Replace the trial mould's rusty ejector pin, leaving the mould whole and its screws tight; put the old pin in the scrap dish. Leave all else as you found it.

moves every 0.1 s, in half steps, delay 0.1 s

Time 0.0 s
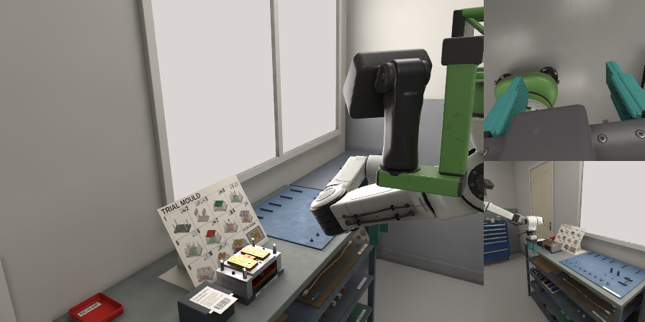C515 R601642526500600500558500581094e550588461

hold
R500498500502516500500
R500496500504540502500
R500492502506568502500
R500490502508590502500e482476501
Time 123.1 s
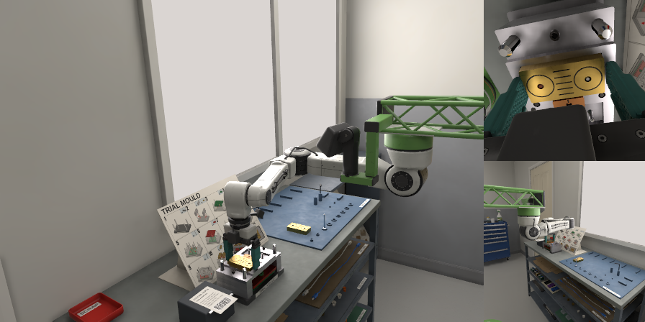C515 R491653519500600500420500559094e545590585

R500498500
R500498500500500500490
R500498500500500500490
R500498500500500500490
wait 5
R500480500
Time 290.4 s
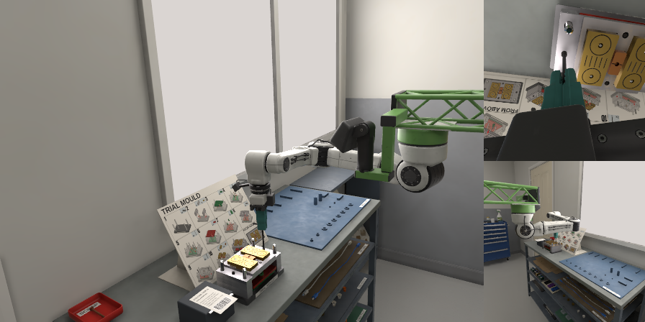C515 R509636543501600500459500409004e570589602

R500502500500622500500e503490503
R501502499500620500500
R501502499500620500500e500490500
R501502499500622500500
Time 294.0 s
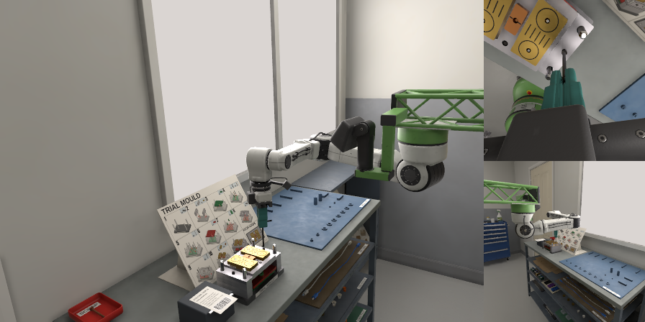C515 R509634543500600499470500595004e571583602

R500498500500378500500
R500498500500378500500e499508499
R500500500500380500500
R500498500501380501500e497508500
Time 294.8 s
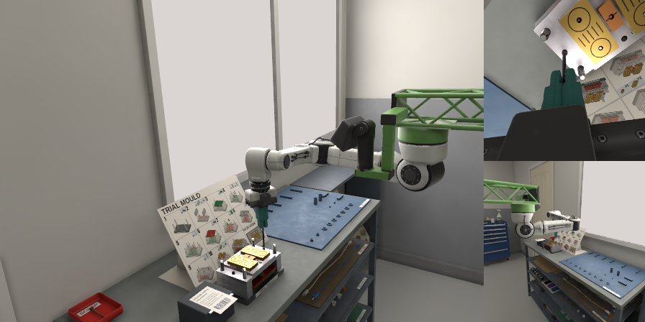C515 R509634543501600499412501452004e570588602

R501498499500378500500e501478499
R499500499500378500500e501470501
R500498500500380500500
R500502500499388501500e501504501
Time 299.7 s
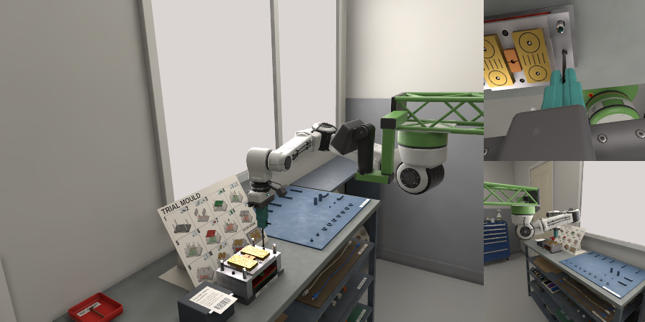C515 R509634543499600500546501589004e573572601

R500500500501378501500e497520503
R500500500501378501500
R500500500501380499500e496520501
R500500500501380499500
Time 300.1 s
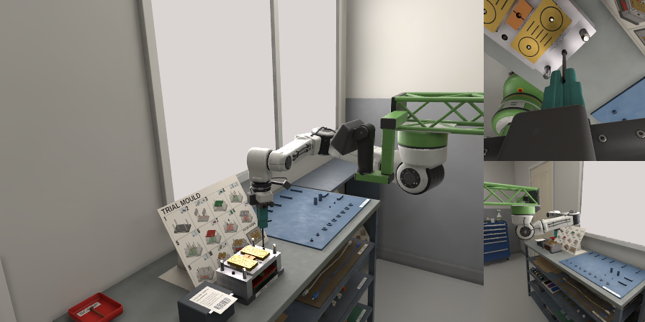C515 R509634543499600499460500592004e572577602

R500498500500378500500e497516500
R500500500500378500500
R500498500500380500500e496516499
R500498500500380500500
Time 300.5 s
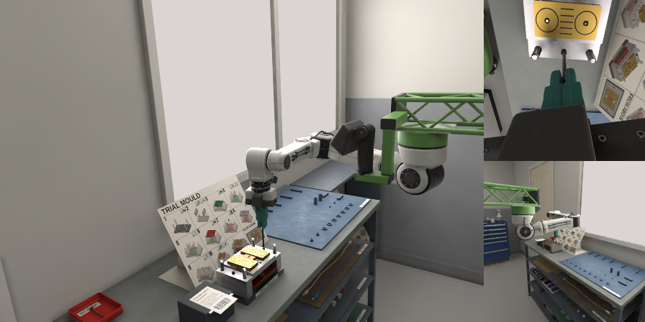C515 R509634543500600499404500527004e572581602

R500498500500378500500e496514499
R500502497500378500500
R500500497500378500500e499508499
R500500500500378500500
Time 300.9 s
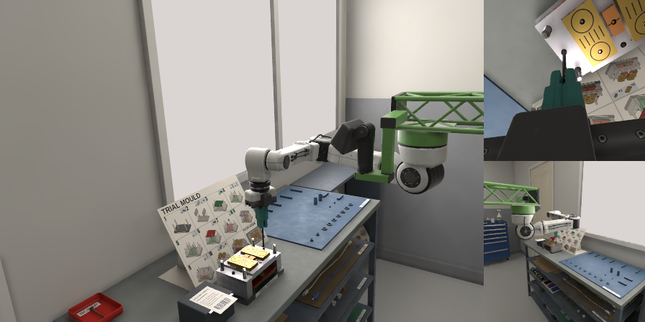C515 R509634542501600499418500443004e571585602

R500498500500380500500
R500498500500380500500e496514499
R501502499500380500500
R501504501500386500500e500506500
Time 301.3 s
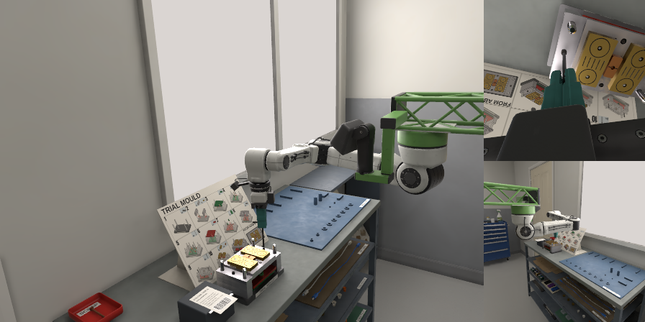C515 R509634543501600500492500400004e570587601

R501512499500428500500
R500512500500472500500
R500510500
hold
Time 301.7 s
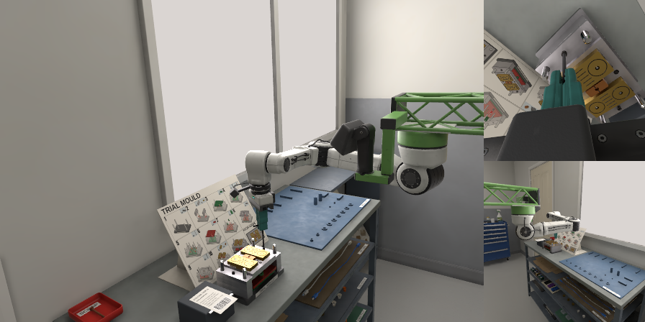C515 R509636542501600501535500406004e570589601

hold
R501502501500550500500
R501502501500598500500e501496501
R500502500500620500500
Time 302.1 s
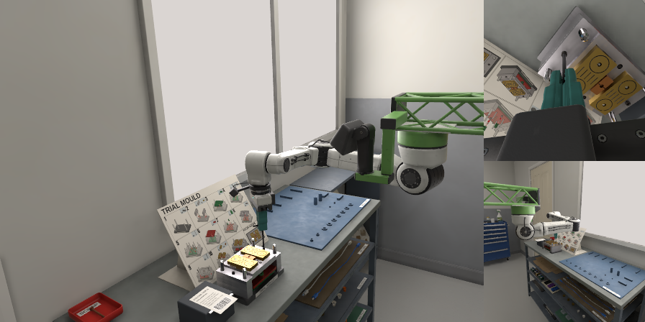C515 R509636543501600500513500401004e570590601

R500502500500622500500e500490500
R500502500500622500500
R501502501500622500500e501488501
R501502499500620500500
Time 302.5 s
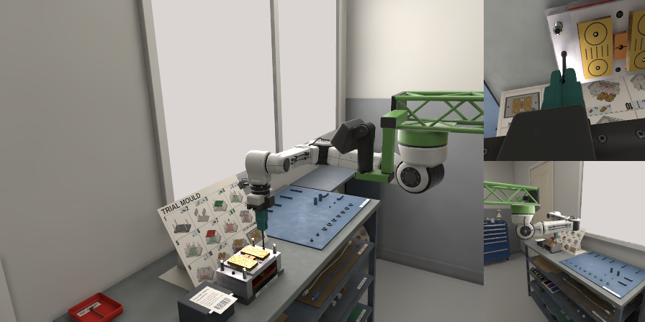C515 R509636543501600499431500427004e570588602

R501502499500620500500e504484501
R500502500500620500500
R500502500500620500500
R500502500500620500500e501488501
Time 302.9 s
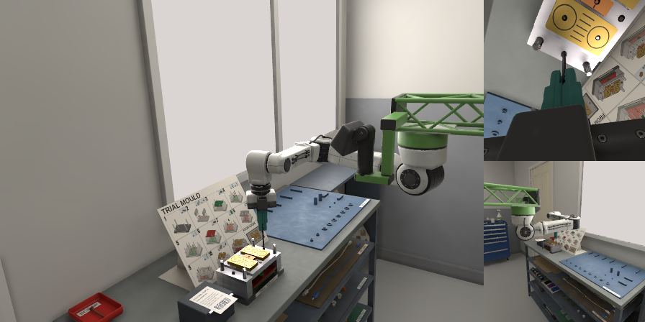C515 R509636543500600499400500506004e571585602

R501502499500620500500
R501502499500622500500e503482500
R500502500500622500500
R500502500499620501500e501486499
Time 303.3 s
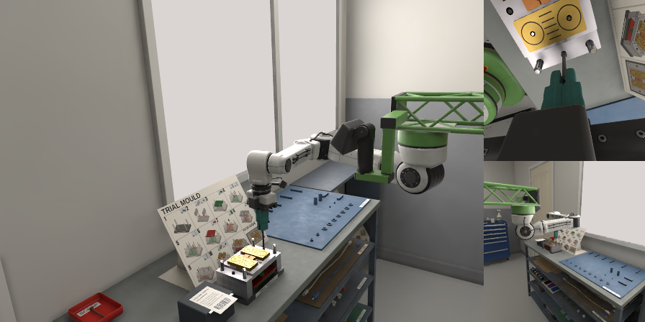C515 R509636543499600500441500581004e572582602

R500502500499620501500e503484500
R500502500499620501500
R500502500500616500500e500484497
R499502499500598500500
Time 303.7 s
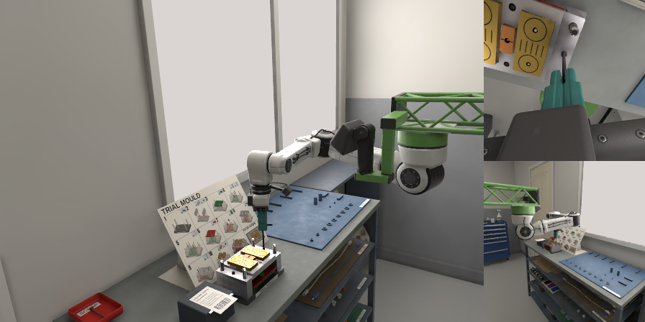C515 R509636543499600500524500597004e572579602

R500502500500576500500e500488497
R500502500499564501500
R500502500500560500500e501490499
R500502500500560500500
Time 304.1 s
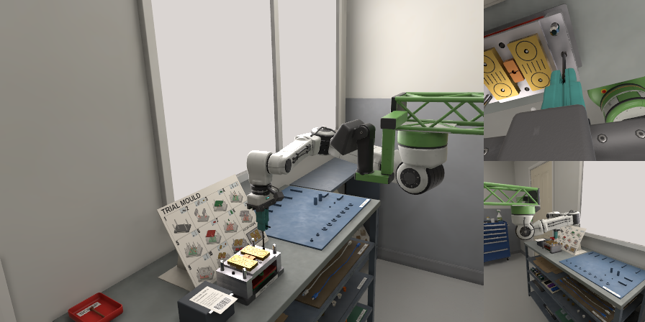C515 R509637543500600500572500569004e572576602

R500502500500562500500
R500502500500562500500e500488497
R500502500500562500500
R500502500501562501500
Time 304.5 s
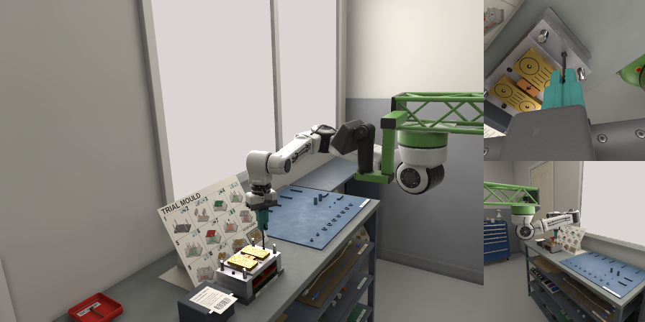C515 R509637543500600500595500531004e572574601

R500502500501560501500e500486494
R500500500500482500500
hold
hold
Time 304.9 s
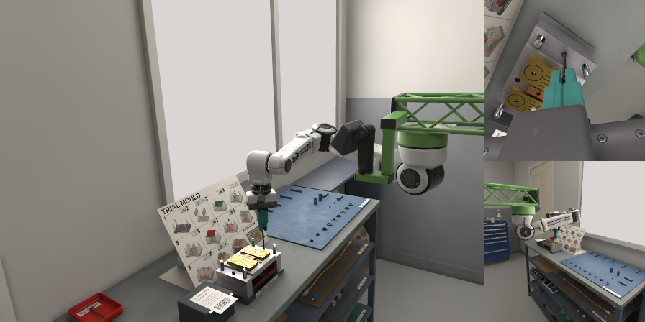C515 R509637543500600500598500521004e572573601

hold
hold
R500488500
R501476501500504500500
R503464503500530500500
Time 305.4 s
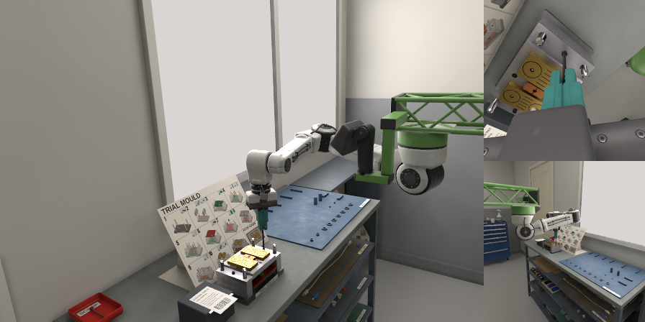C515 R509635543500600500597500522004e572573601

R507460513499554499500
R525464546499548499500e541466526
R545474583500528500500e570472549
R558486604500512500500e588488561
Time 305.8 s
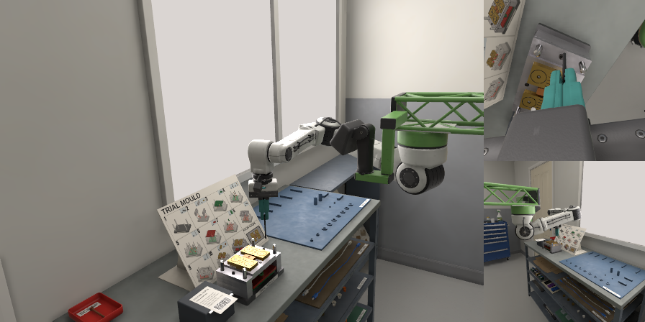C515 R512628549500600500600500493004e577568603

R562496608e593502560
R562498611e597506555
R562500614e598508548
R562500614e598506540
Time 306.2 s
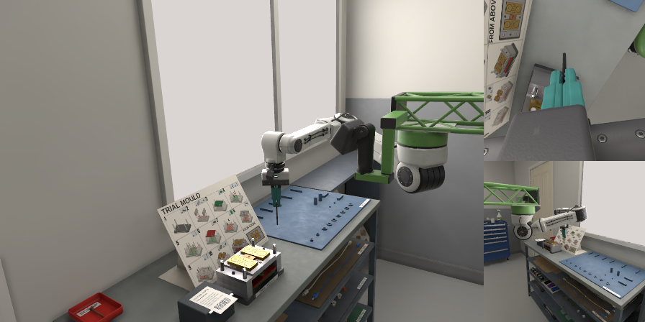C515 R525627572500600500599500490004e596567616

R564500612e599506533
R564498612
R562498614
R562500614
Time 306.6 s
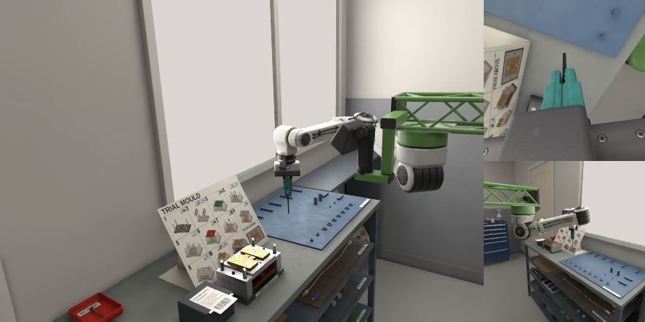C515 R538627596500600499599500490004e618569623

R562500614e581508509
R562500614e576508505
R564498612e569506501
R564500612501502499500
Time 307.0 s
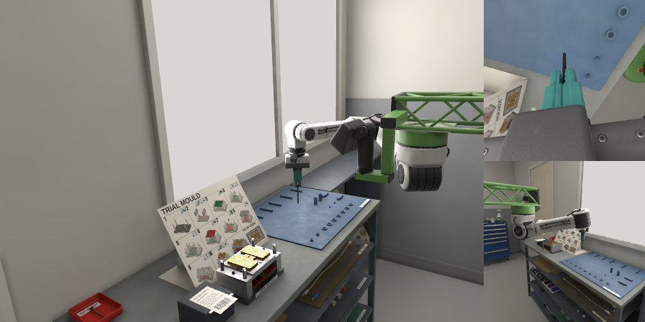C515 R552627621500600499599500490004e636571626

R561500612
R561504612
R562508614504500499500e540512497
R564514615510500498500e535508495
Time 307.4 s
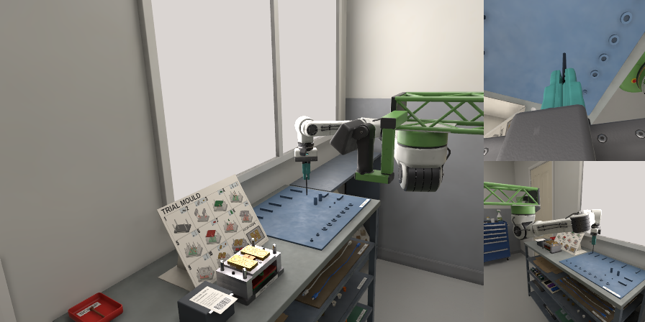C515 R565627644500600500599500489004e647575626

R561516615518500498500e532508495
R562520617523500497500e528514497
R559522614523500497500e525518497
R555524607521500498500e518516498
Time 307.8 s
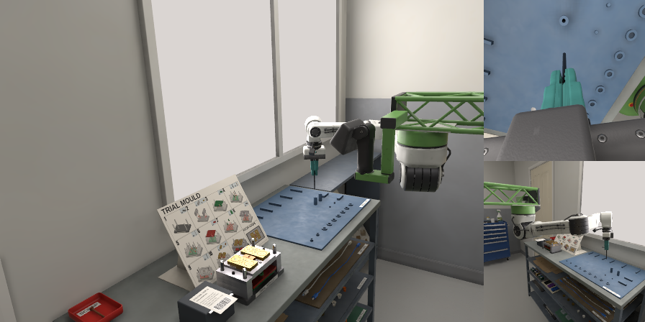C515 R578631669502599512599499489004e654577625

R548524594518500498500e511516500
R533528563514500500500
R516532532508500500500
R503522508
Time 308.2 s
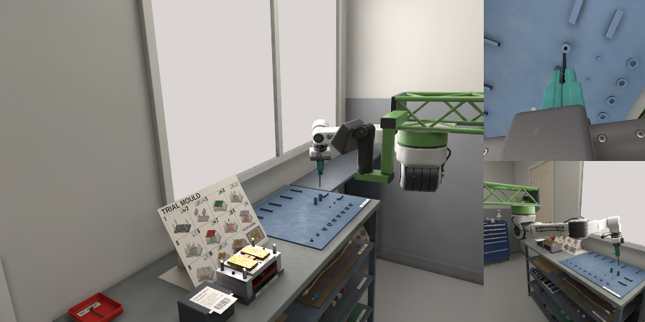C515 R587637686503598522599500489004e657581625

R499506501
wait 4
R499500499
hold
hold
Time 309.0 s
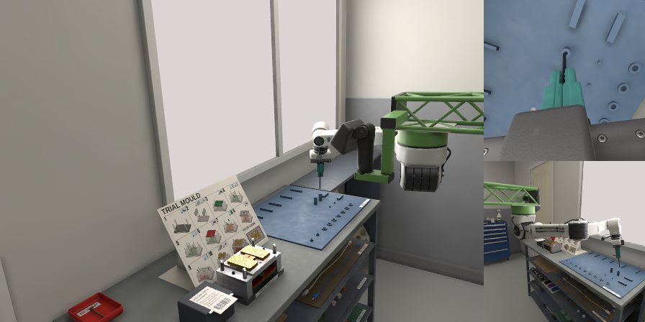C515 R587639686503597523599500489004e657583625

hold
R501502499
R503506497
R503508497
R501510499
R501512499
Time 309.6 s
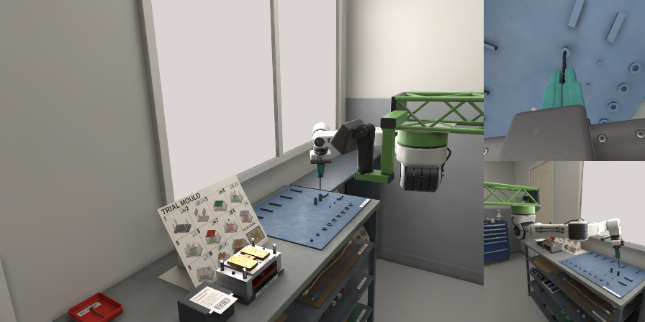C515 R587640686503597523599500489004e658584625

R500512500
R500510500
R500510500
R500510500
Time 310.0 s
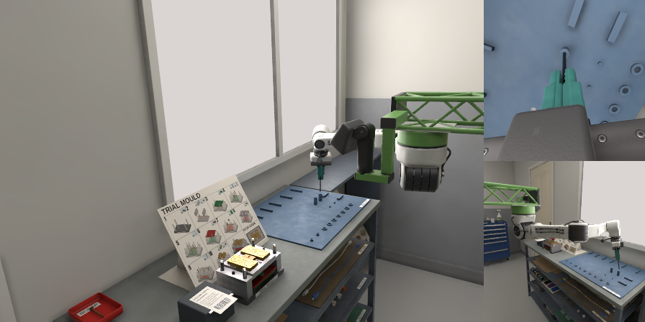C515 R587643686503597523599500489004e658585625

R500510500
R500508497
R500506497
R500504497
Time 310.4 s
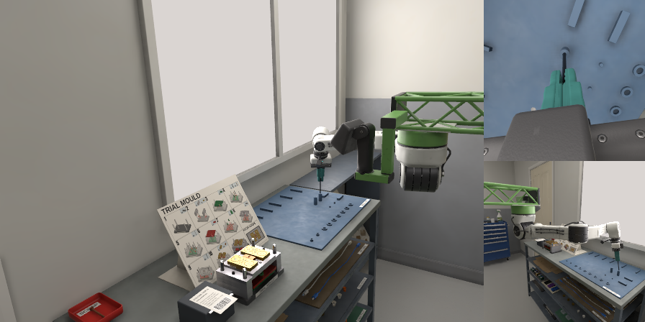C515 R587645686503597523599500489004e658587625

R500502497
hold
R501502501493500501500
R501502504487500502500
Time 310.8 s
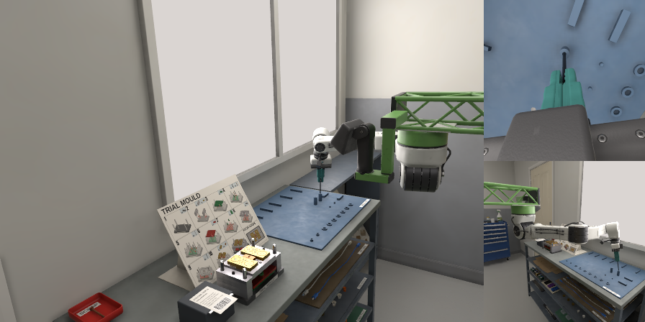C515 R587646686503597523599500489004e658587625

R500502506484500502500
R499502507487500502500e477498506
R501504507487500502500
R501502507487500502500
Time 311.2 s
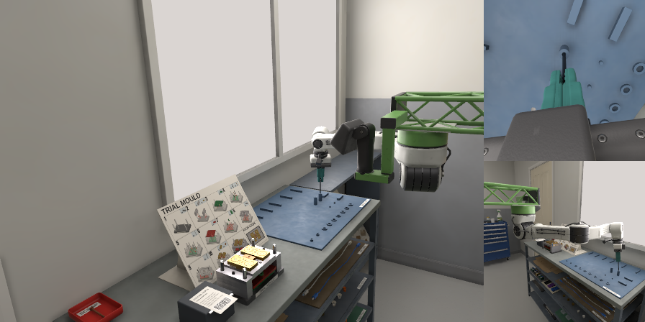C515 R587646687502599515599500489004e655587626

R501502507487500502500
R500504506487500502500
R500506506490500502500
R500506506492500500500
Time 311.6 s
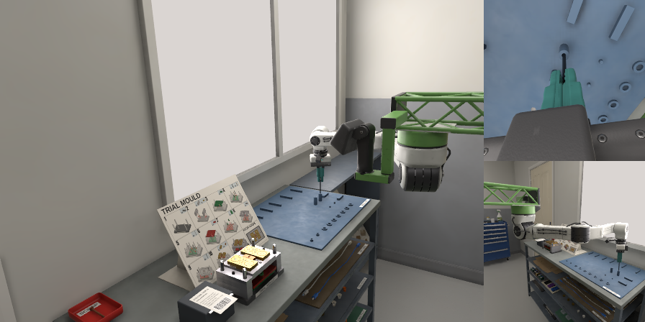C515 R588647689501600506599500489004e650588627

R500506506493500501500
R500508503
R500510500
R501512499
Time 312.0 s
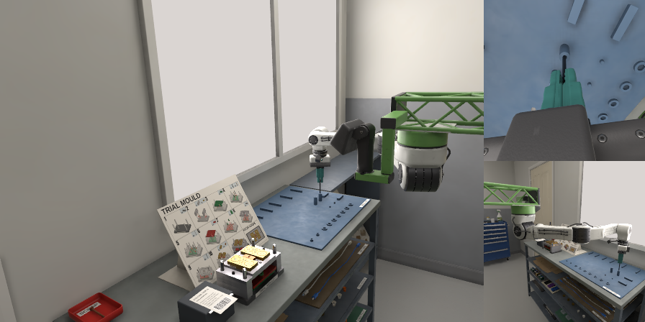C515 R588649690500600501599500489004e648589627

R501512499
R500510500
R500510500
R500512500
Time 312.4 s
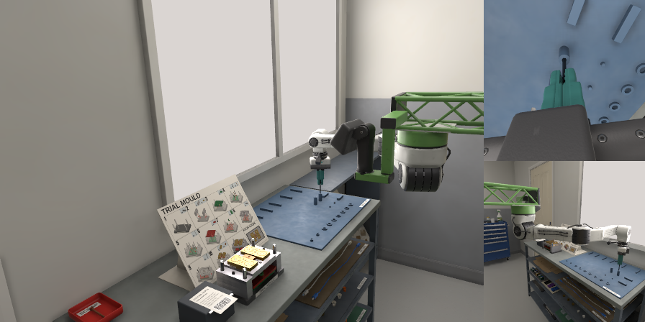C515 R588651690500600501599500489004e648591627

R500512500
R500510500
R500508500
hold
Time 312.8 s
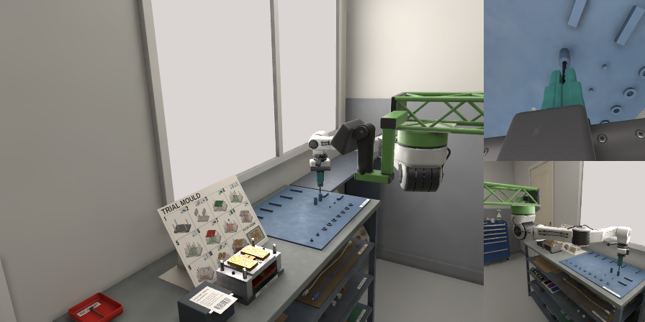C515 R588654690500600501599500489004e648593627

R501502499
Re497492500
hold
hold
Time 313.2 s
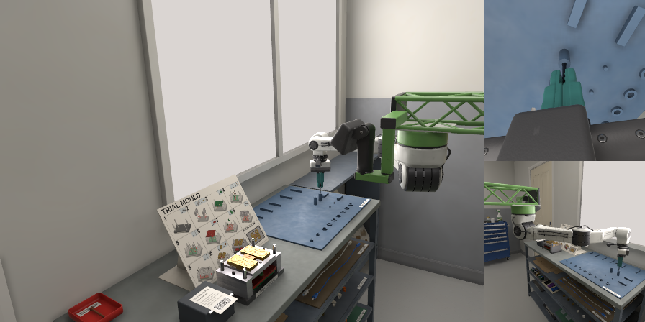C515 R588654690500600501599500489004e648593627

R500498500500500500520
hold
hold
hold
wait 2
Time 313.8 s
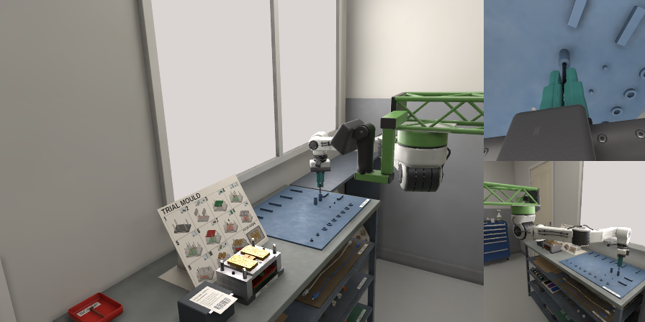C515 R588654690500600501599500489011e648592627

hold
hold
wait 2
R501470496
R503442486500496500500
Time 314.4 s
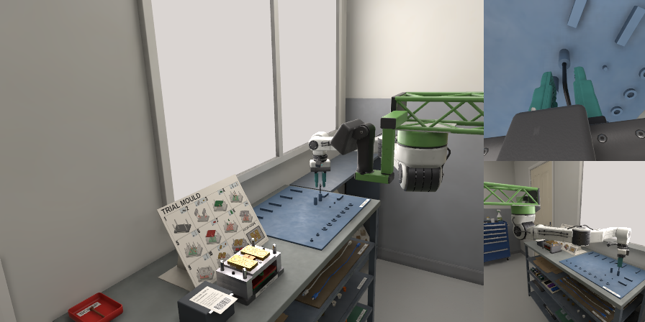C515 R588654690500600501599500489024e648592627

R509436450500476500500e545456491
R517450411499452499500
R526460385499440499500
R525466377497436500500
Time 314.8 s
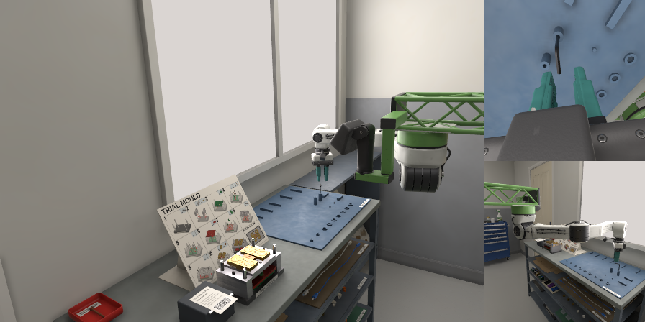C515 R590643680500600501600500506024e657585625

R524468375497436500500e576482471
R524470381499440499500e565478471
R521476404499452499500
R515482433497466500500
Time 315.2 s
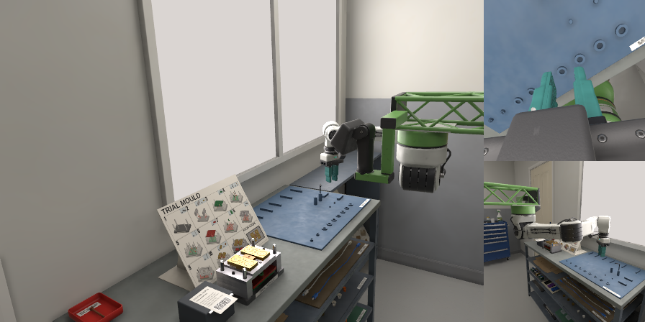C515 R595636654500600501587499549024e674581619

R507492465497482500500
hold
R500500497499498499500
hold
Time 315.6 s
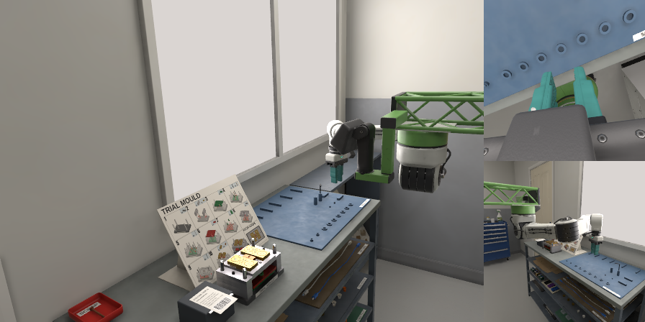C515 R597634645500600501578499562024e678580617

hold
B505493499
B513482499
B521471498
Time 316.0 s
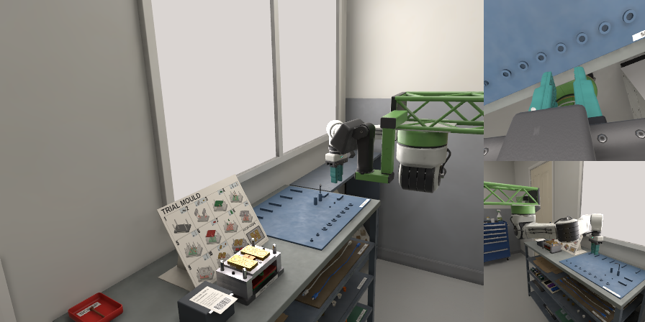C515 R597634646501600501578499563024e678580618

B526462497
B530456497
B533454496
B532455496
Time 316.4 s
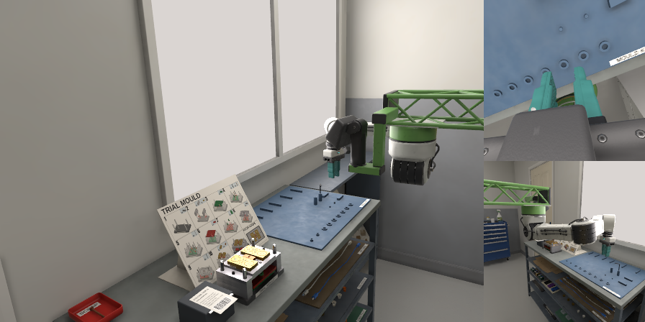C515 R599634667501600500578499562024e679580638

B528460497
B522469498
B514480498
hold
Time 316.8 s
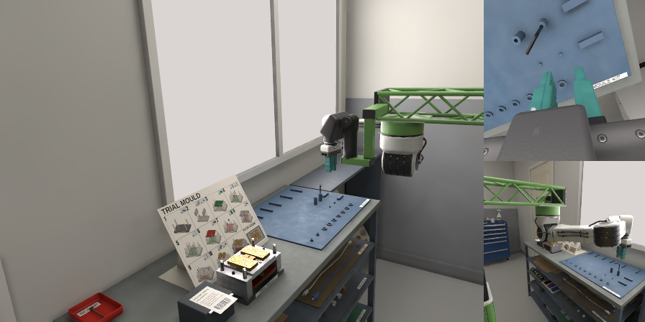C515 R600634689501600500579499561024e681580658

hold
hold
hold
hold
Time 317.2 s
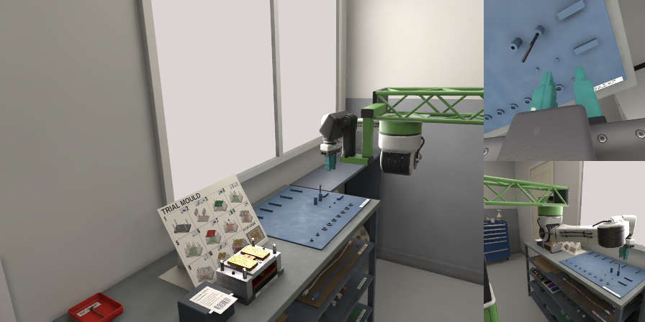C515 R601634691501600500579499561024e681580661

hold
hold
R497510500506488511500
R493522499513474524500
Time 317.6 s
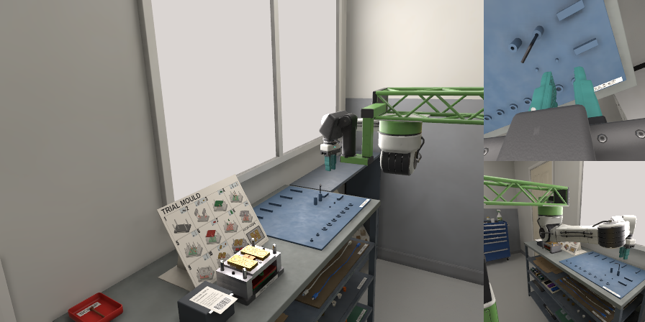C515 R601634691500600501579500562024e681580661

R490534499520462535500
R484540499524452545500
R484544496527448550500e572612438
R486542495527446550500
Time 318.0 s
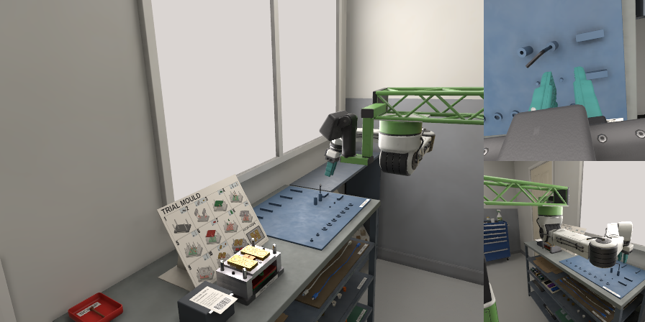C515 R598642691471595511556508583024e693595654

R486540495527448547500
R487538493526452546500
R490528493521462536500
R494518495515472525500
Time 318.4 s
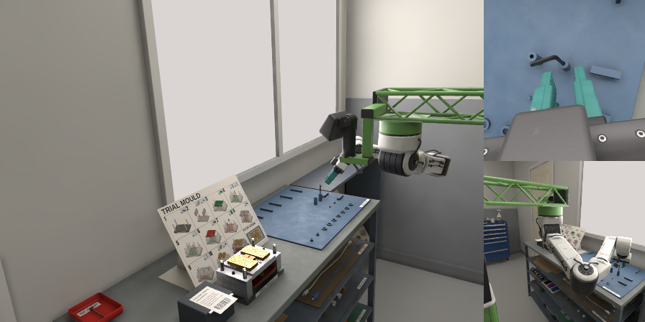C515 R595650690437577510520504598024e703619640

R496510496509486514500
hold
R500500500500500500500
hold
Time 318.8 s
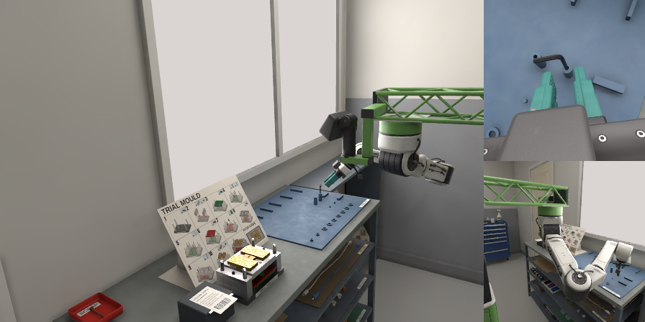C515 R595652689430571508511499599024e704627634

R499502501
R487512502
R476524502
R473528502
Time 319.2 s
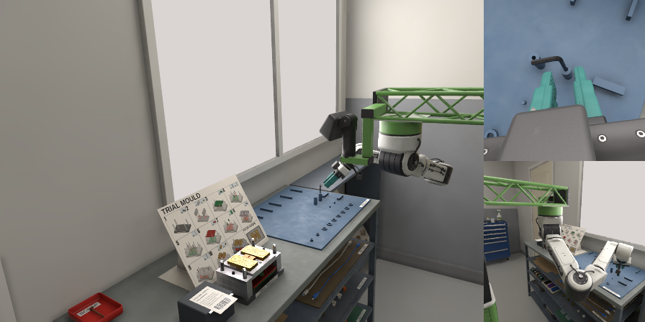C515 R593654689430571508511500599024e703627635

R477524504
R480520503
R484516502
R492508500
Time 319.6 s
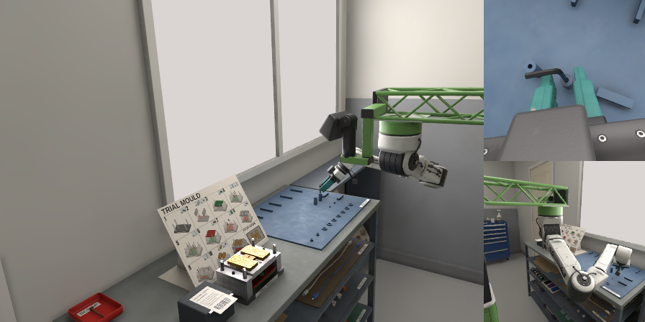C515 R588659690430571508511500599024e700631637

hold
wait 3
R501500501
hold
R500498503
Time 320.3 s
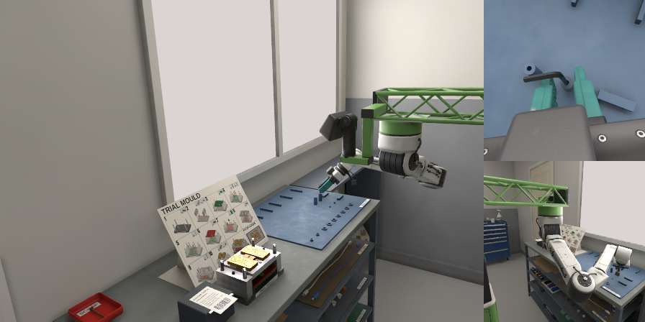C515 R588659690430571508511500599024e699632637

hold
hold
hold
R500500500500498500476
hold
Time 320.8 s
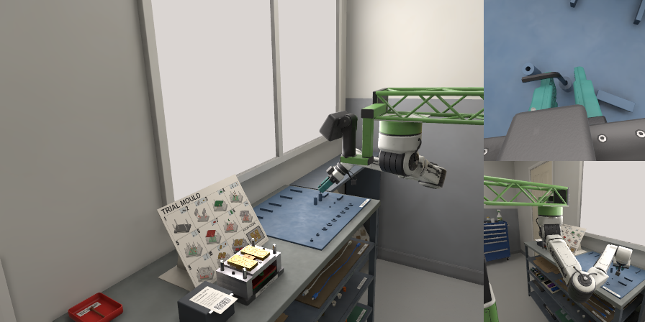C515 R588659691430571508511500599024e699631637

R500500500500500500500
hold
hold
hold
